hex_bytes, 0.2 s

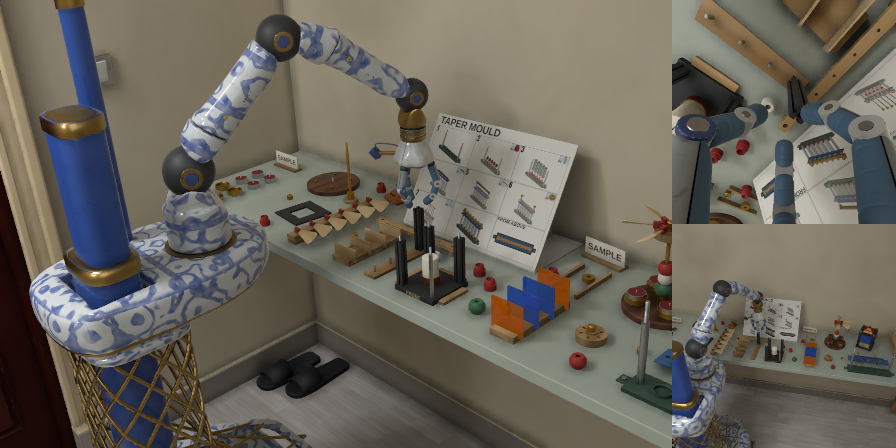R 126 741 1713, -1 100 0, 66 0 75, 35, tips 0 -25 146, 22 13 147, -22 13 146. Base. Camera 891, -3 42 91, 100 8 0

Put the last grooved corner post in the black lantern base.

83E88B8247F27DF95EC22800800800800800800800800800800800800
